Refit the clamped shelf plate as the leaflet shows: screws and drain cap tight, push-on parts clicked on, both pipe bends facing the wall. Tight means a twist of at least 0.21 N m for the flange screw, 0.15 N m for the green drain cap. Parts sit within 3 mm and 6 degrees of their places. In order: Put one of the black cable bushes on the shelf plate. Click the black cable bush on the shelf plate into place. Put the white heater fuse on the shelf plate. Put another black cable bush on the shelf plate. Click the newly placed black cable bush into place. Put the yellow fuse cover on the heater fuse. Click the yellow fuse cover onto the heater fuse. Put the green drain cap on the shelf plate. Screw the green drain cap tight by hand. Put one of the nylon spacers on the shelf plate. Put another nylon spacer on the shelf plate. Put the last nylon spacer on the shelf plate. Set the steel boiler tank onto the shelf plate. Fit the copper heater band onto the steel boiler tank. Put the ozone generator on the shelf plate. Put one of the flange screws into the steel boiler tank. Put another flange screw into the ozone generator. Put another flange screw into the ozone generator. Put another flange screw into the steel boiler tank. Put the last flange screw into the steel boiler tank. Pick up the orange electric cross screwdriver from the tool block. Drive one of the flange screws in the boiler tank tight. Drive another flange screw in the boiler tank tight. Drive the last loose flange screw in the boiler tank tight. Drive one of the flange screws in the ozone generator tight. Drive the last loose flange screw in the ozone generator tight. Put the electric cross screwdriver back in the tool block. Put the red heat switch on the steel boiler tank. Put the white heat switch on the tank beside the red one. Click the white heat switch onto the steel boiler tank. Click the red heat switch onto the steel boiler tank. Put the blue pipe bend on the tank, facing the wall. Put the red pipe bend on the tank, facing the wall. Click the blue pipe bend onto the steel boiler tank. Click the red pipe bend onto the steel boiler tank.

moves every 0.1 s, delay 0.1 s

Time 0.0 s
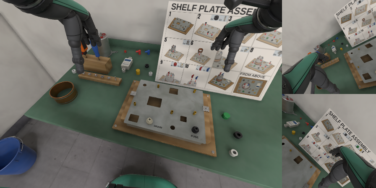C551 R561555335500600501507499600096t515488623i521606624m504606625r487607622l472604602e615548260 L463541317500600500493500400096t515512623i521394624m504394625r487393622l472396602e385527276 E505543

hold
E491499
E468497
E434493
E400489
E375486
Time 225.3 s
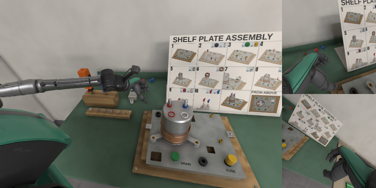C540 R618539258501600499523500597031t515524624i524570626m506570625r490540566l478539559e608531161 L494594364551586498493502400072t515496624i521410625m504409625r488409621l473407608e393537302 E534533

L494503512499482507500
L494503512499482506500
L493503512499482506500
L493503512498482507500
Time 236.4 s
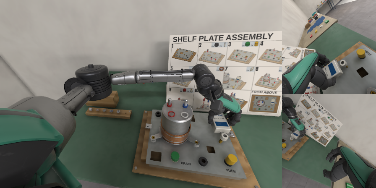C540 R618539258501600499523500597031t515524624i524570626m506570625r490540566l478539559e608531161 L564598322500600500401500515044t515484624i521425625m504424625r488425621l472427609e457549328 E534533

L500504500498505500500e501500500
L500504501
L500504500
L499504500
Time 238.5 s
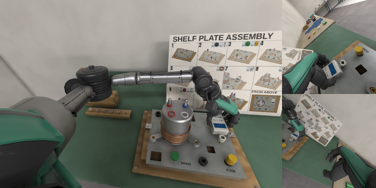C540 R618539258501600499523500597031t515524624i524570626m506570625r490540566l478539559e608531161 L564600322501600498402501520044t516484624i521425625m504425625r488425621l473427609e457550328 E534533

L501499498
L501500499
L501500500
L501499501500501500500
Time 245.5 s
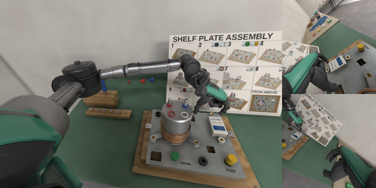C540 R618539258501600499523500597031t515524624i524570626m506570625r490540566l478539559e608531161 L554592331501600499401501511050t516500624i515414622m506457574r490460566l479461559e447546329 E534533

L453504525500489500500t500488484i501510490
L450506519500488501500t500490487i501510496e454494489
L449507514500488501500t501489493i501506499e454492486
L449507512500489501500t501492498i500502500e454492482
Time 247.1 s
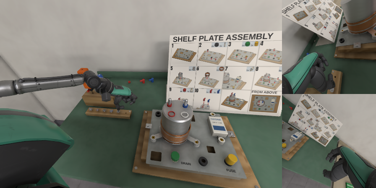C540 R618539258501600500523500597031t515524624i524570626m506570625r490540566l478539559e608531162 L468604354500600500415500447015t517474607i517431607m506457574r490460566l479461560e386531290 E534533

L477512505500495500500
L490513502
L498509500
hold
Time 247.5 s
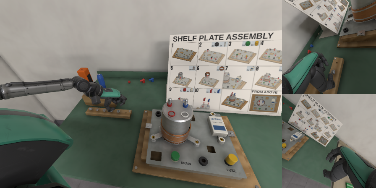C540 R618539258501600500523500597031t515524624i524570626m506570625r490540566l478539559e608531162 L457608356501600501419501441015t517474607i517431607m506457574r490460566l479461559e384530286 E534533

hold
hold
hold
L500506501
L500513501499499501500
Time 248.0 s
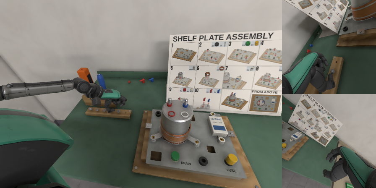C540 R618539258501600500523500597031t515524624i524570626m506570625r490540566l478539559e608531162 L457609356500600501419501441015t517474607i517431607m506457574r490460566l479461559e384530286 E534533

L500515501
L499512500
L500506500
hold
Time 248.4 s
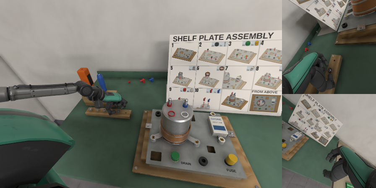C540 R618539258501600499523500597031t515524624i524570626m506570625r490540566l478539559e608531161 L457614356500600499420499440015t517474607i517431607m506457574r490460566l479461559e385531288 E534533

hold
Lt500497500i500502500
Lt500495500i500505500
hold
Li500505500
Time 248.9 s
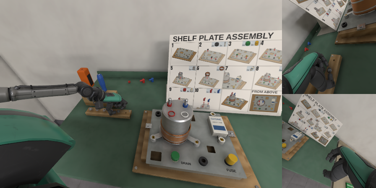C540 R618539258501600499523500597031t515524624i524570626m506570625r490540566l478539559e608531161 L457615356500600500420499440012t517472607i517433608m506457574r490460566l479461559e385531289 E534533

Li500505500
Lt500499500i500505500
Lt500498500i500505500
Lt500497500i500505500
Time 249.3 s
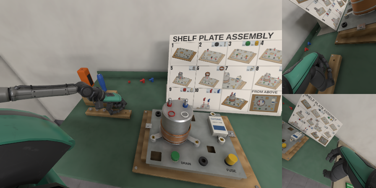C540 R618539258501600499523500597031t515524624i524570626m506570625r490540566l478539559e608531162 L457615356500600500420499440006t517469607i518439608m506457574r490460566l479461559e385531289 E534533

Lt500500499i500501500
Lt501498498i501502498m500500499r500500499
Lt501497498i501503498m500500497r500500497l500500498
hold
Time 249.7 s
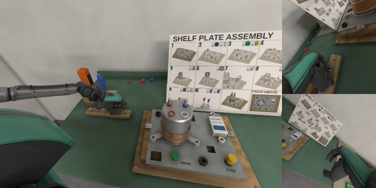C540 R618539258501600499523500597031t515524624i524570626m506570625r490540566l478539559e608531162 L457615356500600500420499440004t517468606i518441608m506457574r490460566l479461559e385531289 E534533

Lt500497499i500504499m500500497r500500497l501500497
Li500505498m500500497r500500497
Lm500500497l501499498
hold
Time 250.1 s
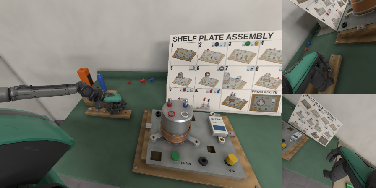C540 R618539258501600500523500597031t515524624i524570626m506570625r490540566l478539559e608531162 L457615356500600500420499440003t518467607i518441608m506457570r490460562l479461556e385531289 E534533

L500494500m500500498r500499499l500499499
L500487500
L500484499501501500500
L502484498500503500500
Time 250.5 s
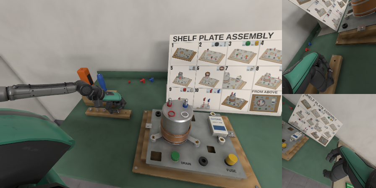C540 R618539258501600499523500597031t515524624i524570626m506570625r490540566l478539559e608531161 L457612356500600500420499440003t518468607i518441608m506457567r490459561l479460555e385530288 E534533

L504483498500506500500
L506482497500510500500
L508479495500515500500
L509476494500518500500
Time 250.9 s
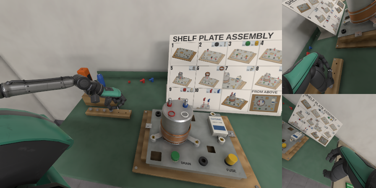C540 R618539258501600499523500597031t515524624i524570626m506570625r490540566l478539559e608531162 L458605355499600500415500447003t518468607i518441608m506457567r491459561l479460555e384529286 E534533

L510474493500519500500
L511473493500519500500
L511472494499519500500
L511473494499519500500
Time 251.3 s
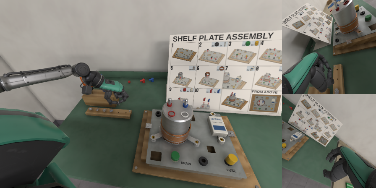C540 R618539258501600499523500597031t515524624i524570626m506570625r490540566l478539559e608531162 L463595352500600501404500472003t518468607i518441608m506457567r491459561l479460555e385530287 E534533

L511473493500519500500
L511473493500519500500
L511473493500519500500
L511473493499519500500
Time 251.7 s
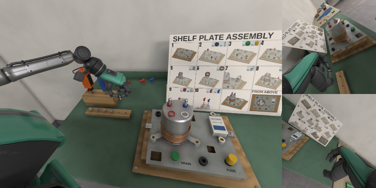C540 R618539258501600499523500597031t515524624i524570626m506570625r490540566l478539559e608531162 L467583349500600501400500500003t518468607i518441608m506457567r491459561l479460555e387532292 E534533

L510473493499519500500
L510473494500519500500
L512475493500519500500
L513476492500519500500
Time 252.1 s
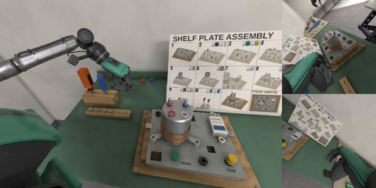C540 R618539258501600499523500597031t515524624i524570626m506570625r490540566l478539559e608531161 L472572346500600501404500528003t518468607i518441608m506457567r491459561l479460555e391533299 E534533

L514479491499519500500
L515481490500519500500
L517484489500519500500e519498520
L518487489500518501500
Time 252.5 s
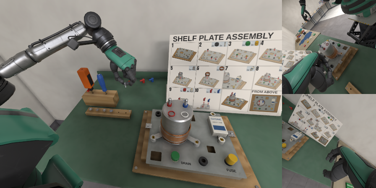C540 R618539258501600499523500597031t515524624i524570626m506570625r490540566l478539559e608531161 L478562343501600501416500554003t518468607i518441608m506457567r490459561l479460555e398534307 E534533

L520490488500519501500
L521493486499519500500
L523495485499519500500
L524497485500519500500
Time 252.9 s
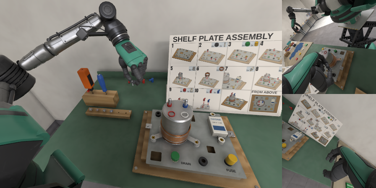C540 R618539258501600499523500597031t515524624i524570626m506570625r490540566l478539559e608531161 L486558338501600501434500575003t518468607i518441608m506457567r491459561l479460555e407534315 E534533

L525499484500519500500
L525500484500518500500
L525500483500519500500e528498513
L525500484500519500500
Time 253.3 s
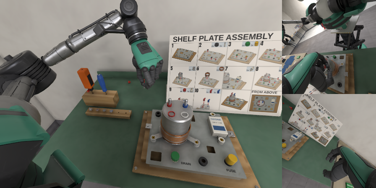C540 R618539258501600499524500597031t515524624i524570626m506570625r490540566l478539559e608531161 L497558331500600500458500591003t518468607i518441608m506457567r491459561l479460555e419535322 E534533

L525499484500519500500
L525500484500519500500
L525500484500519500500
L525500484500519500500
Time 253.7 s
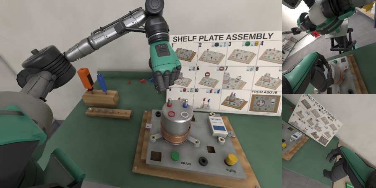C540 R618539258501600499523500597031t515524624i524570626m506570625r490540566l478539559e608531161 L507558325501600500485500599003t518468607i518441608m506457567r491459561l479460555e433534327 E534533

L525499483500519499500
L525499483500519499500e534495502
L525500484500519500500e534487500
L525500484500519500500e534485498
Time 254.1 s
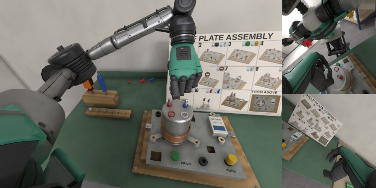C540 R618539258501600499523500597031t515524624i524570626m506570625r490540566l478539559e608531161 L518558318501600500513500599003t518468607i518441608m506457567r491459561l479460555e448534330 E534533

L524501484500519500500e534484496
L524501484501518500500e533481494
L522503486501518500500e532484493
L520506487500519500500e530486491
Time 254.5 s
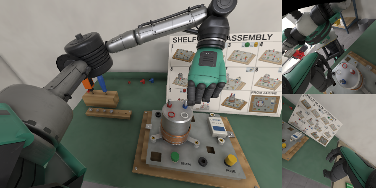C540 R618539258501600499523500597031t515524624i524570626m506570625r490540566l478539559e608531161 L529558312501600500540500592003t518468607i518441608m506457567r490459561l479460555e463527328 E534533

L518512488500517500500e527490491
L517519489500514500500e523492491
L513535492500509500500e516503495
L509546495e511510498
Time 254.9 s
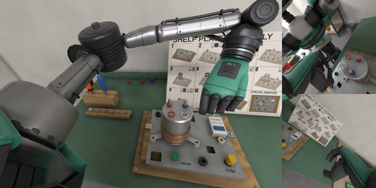C540 R618539258501600499523500597031t515524624i524570626m506570625r490540566l478539559e608531162 L537563306500600500561500579003t518468607i518441608m506457567r491459561l479460555e475522325 E534533

L504554498
L501554499
L500550500
L500542500e502518500
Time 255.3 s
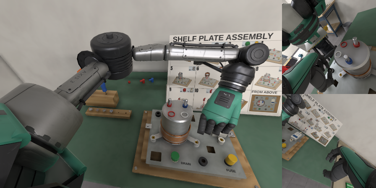C540 R618539258501600499523500597031t515524624i524570626m506570625r490540566l478539559e608531161 L540585305500600500563500577003t518468607i518441608m506457567r490459561l479460555e478530324 E534533

L500531500e503511499
L500520500
L500510500
L499503500
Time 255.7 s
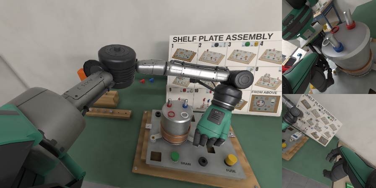C540 R618539258501600500523500597031t515524624i524570626m506570625r490540566l478539559e608531161 L540599305500600500563500578003t518468607i518441608m506457567r491459561l479460555e479536324 E534533

hold
hold
hold
hold
L499501499505500495500
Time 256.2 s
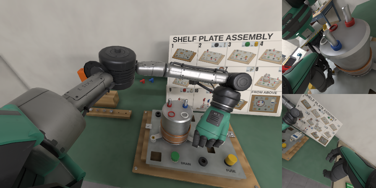C540 R618539258501600499523500597031t515524624i524570626m506570625r490540566l478539559e608531161 L540600305500600500563500578003t518468607i518441608m506457567r491459561l479460555e479536324 E534533

L498503499510499490500
L497504498513499489500
L497505498513500490500e485489505
L498504498508500493500
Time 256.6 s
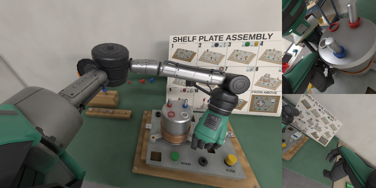C540 R618539258501600499523500597031t515524624i524570626m506570625r490540566l478539559e608531161 L540601305511599512562484577003t518468607i518441608m506457567r490459561l479460555e474534326 E534533

L500502499
L500501501
L500501500
hold
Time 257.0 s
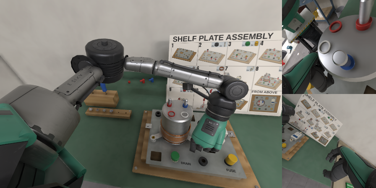C540 R618539258501600499524500597031t515524624i524570626m506570625r490540566l478539559e608531161 L540602305517597519560474576003t518468607i518441608m506457567r490459561l479460555e471532327 E534533

L499500499
L498500499
L498500499
L499500498
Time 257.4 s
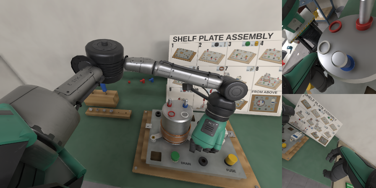C540 R618539258501600500523500597031t515524624i524570626m506570625r490540566l478539559e608531162 L539602305517597519560475576003t518468607i518441608m506457567r491459561l479460555e471532327 E534533

L499500498500500501500
L500500500496500504500
L501500501491500507500
L502500502489500509500
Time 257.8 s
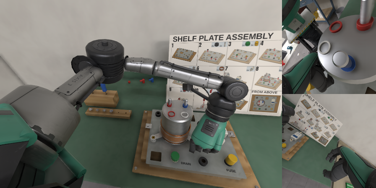C540 R618539258501600499523500597031t515524624i524570626m506570625r490540566l478539559e608531161 L539602305515597517561477576003t518468607i518441608m506457567r491459561l479460555e472533326 E534533

L502500502489500509500
L502500502491500507500
L501500501494500505500
L501500501497500503500
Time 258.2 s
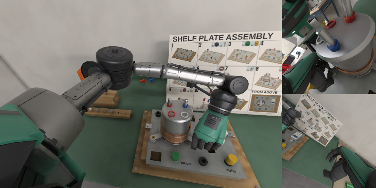C540 R618539258501600499523500597031t515524624i524570626m506570625r490540566l478539559e608531161 L539603305503600502562497578003t518468607i518441608m506457567r491459561l479460555e477537325 E534533

L500500500
hold
hold
L500501501
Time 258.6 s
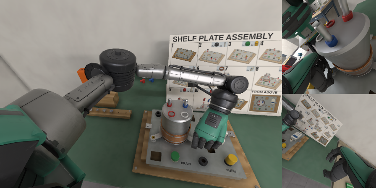C540 R618539258501600499523500597031t515524624i524570626m506570625r490540566l478539559e608531161 L540603305500600499562501578003t518468607i518441608m506457567r490459561l479460555e479538324 E534533

L500503501500501500500
L500504501
L500503500t499498499i501504498
Lt500499499i500501499
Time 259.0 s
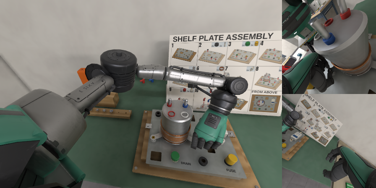C540 R618539258501600499523500597031t515524624i524570626m506570625r490540566l478539559e608531161 L540604306500600499563501578003t518468607i518441608m506457567r490459561l479460555e479539324 E534533

Lt500501500i500499500
Li500498500
L500500500t501503500i500498500
Lt500504500i499496500m500500501r500500501l500500501
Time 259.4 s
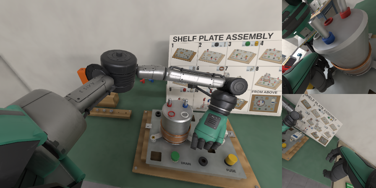C540 R618539258501600499523500597031t515524624i524570626m506570625r490540566l478539559e608531161 L540604306500600499563501578005t517468607i518440608m506457567r491459561l479460555e479539324 E534533

Li499495500m500500503r500500502l500500502
Lt500501500m500500505r500501503
L500497500m500500505r500501503l500500502
L500485499e498489501
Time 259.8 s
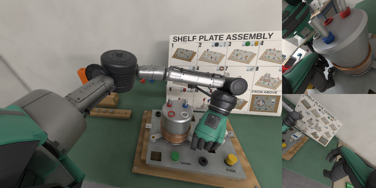C540 R618539258501600499523500597031t515524624i524570626m506570625r490540566l478539559e608531161 L540604306500600499563501578011t518472607i517435608m506457571r491460563l479460557e479539324 E534533

L499472500500498500500t500502499i500498499m500500502r500500502l500500502e496484502
L499473504500493500500t500503499i500497499e492487503
L500482509500488500500l500501502
L500490513500484500500
